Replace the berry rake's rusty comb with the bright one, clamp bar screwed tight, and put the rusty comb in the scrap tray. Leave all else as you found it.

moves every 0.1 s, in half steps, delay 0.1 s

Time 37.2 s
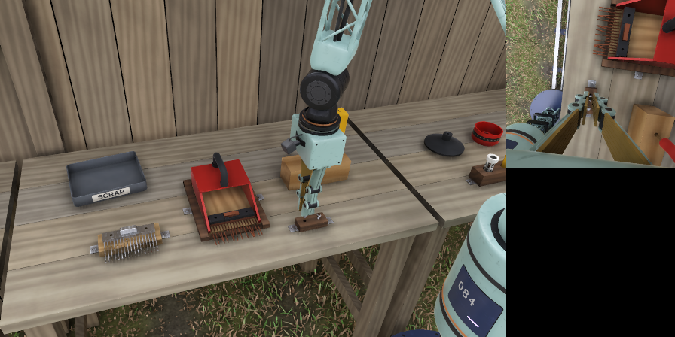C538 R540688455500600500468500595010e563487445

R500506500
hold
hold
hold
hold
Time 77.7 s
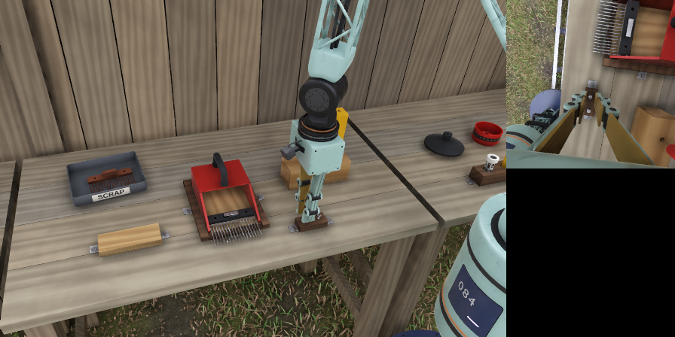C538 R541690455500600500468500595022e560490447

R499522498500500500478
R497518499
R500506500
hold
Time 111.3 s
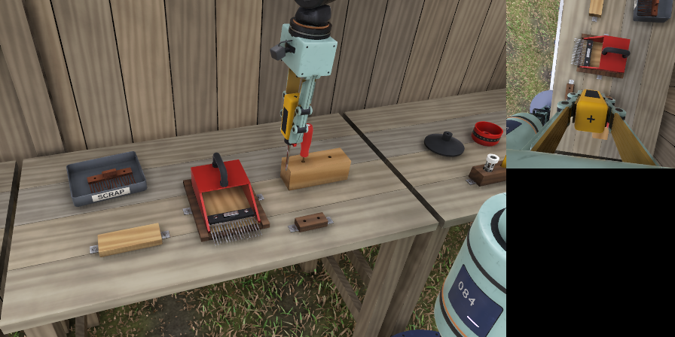C538 R534644481494600497467501595041e601467443

R591492563
R584496571503502496500
R576500578
R567504582
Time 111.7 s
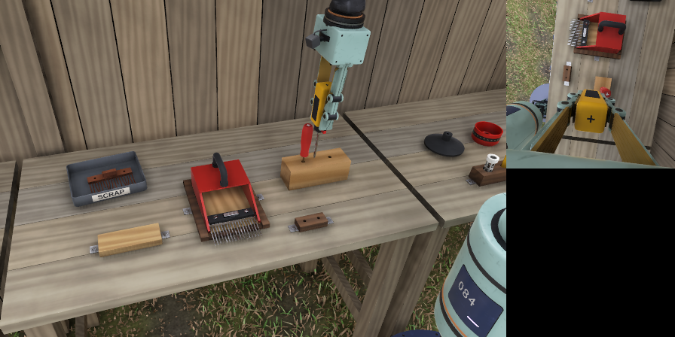C538 R553643496493600497469501595041e611465449

R557510581
R540530560
R524550537
R509554518
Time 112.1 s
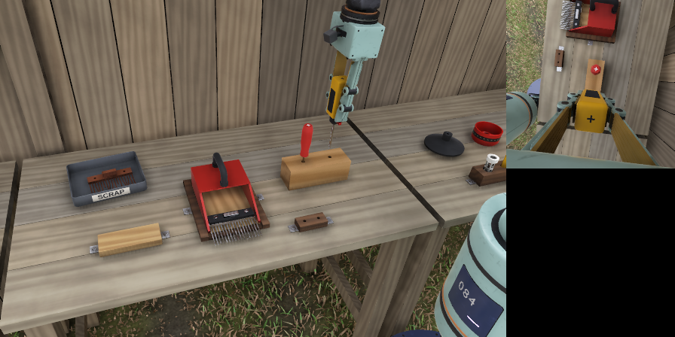C538 R563649510494600497469502595041e611469459

R503548505
R499548498
R499552498
R498554501
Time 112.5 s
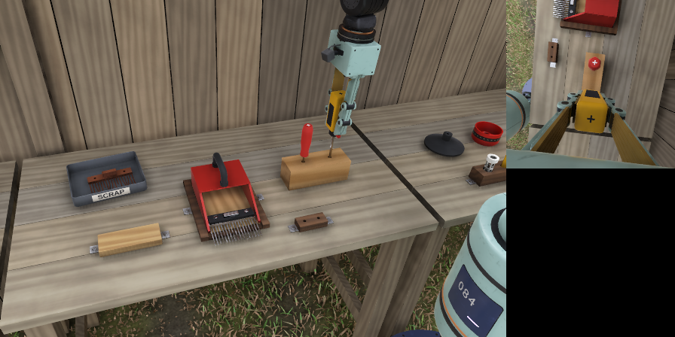C538 R563661510496600498469500595041e604474467

R500552500
R500542500
R500526500
R500510500
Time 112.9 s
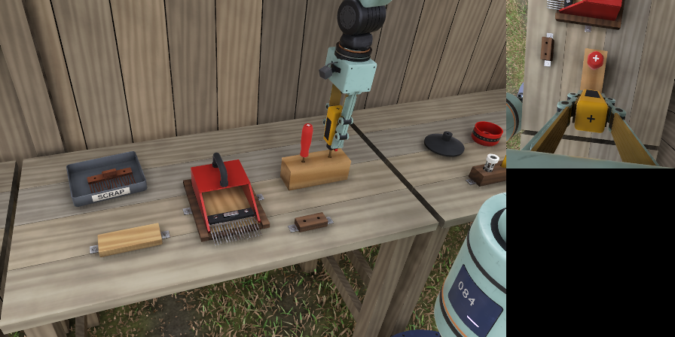C538 R563670510495600498469500595041e599479473

hold
hold
hold
R500500500500500500531
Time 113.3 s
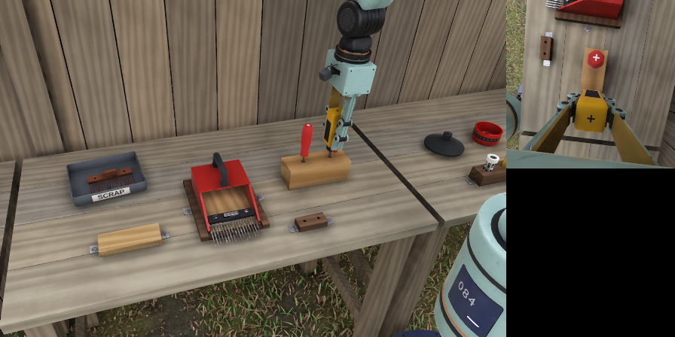C538 R563671510496600498469500595041e599479474

hold
hold
hold
hold
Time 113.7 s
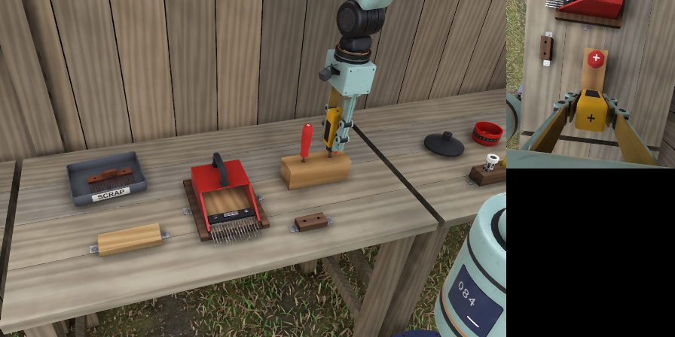C538 R563670510495600498469500595066e599479474

hold
R500498500
R497482499
R495462498
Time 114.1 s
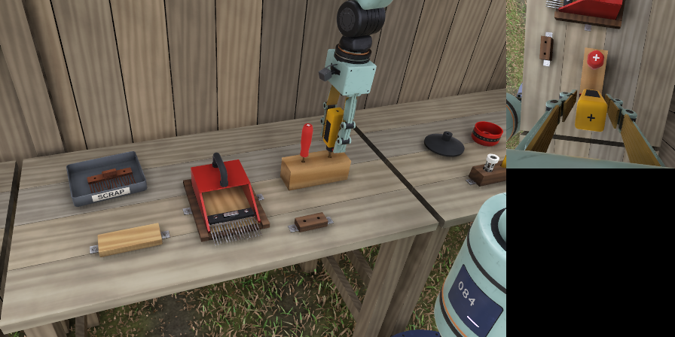C538 R563669510495600498469500595072e599478472

R494442497501500497500
R491430496502498495500
R488416495
R486408494500500496538
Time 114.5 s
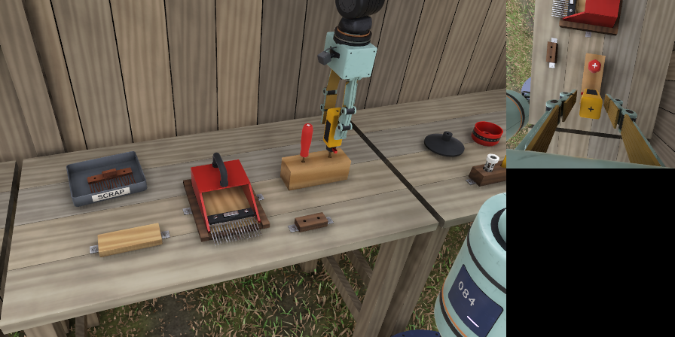C538 R561654509497600500468500595072e606471461

R480410483500500496500
R469422471500500496500
R466444464
R465464459
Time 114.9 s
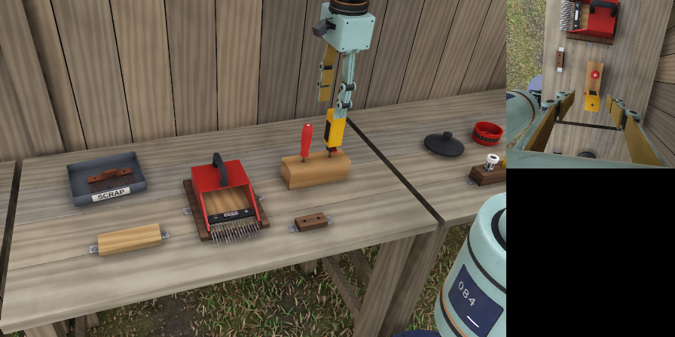C538 R555637504500600501469500595097e612465448

R471480466
R480488474
R490494489498500501500
R495498496
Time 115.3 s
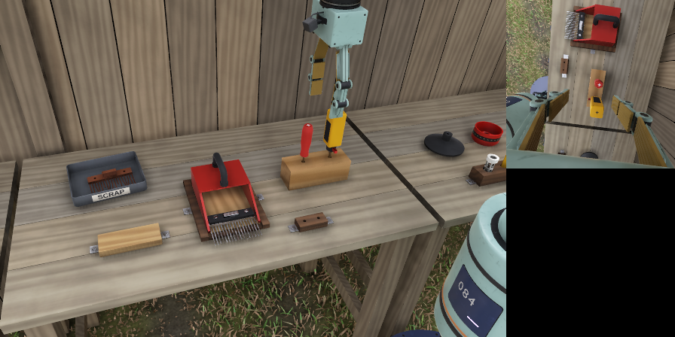C538 R551633498501600501469500595110e612464444

hold
R500500500
hold
R500500500
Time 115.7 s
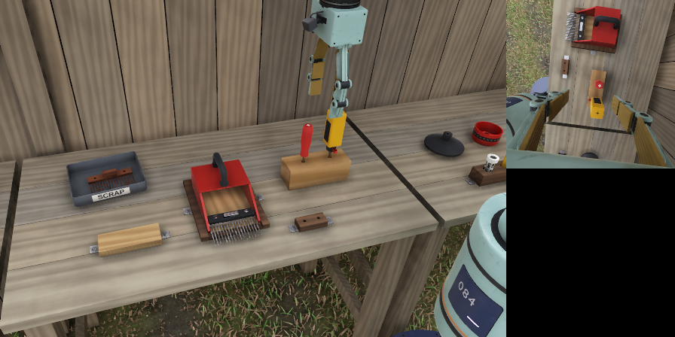C538 R550633498500600500469500595110e612464444

hold
hold
hold
hold
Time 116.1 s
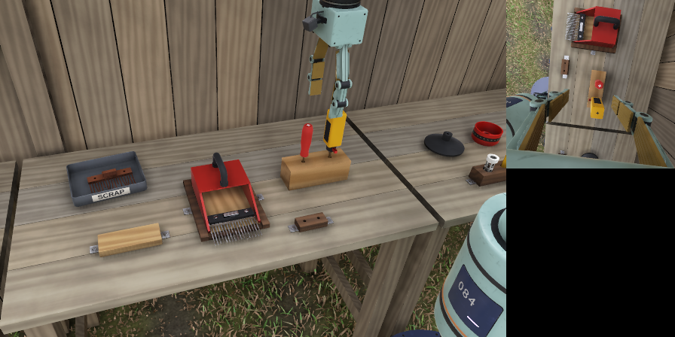C538 R550633498500600500469500595110e612464444

hold
hold
hold
hold
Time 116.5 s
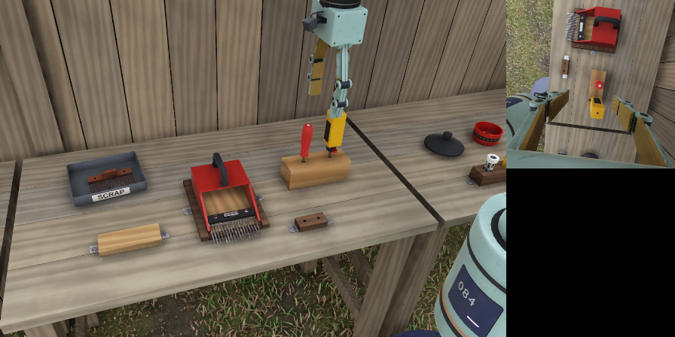C538 R550633498500600500469500595110e612464444

done
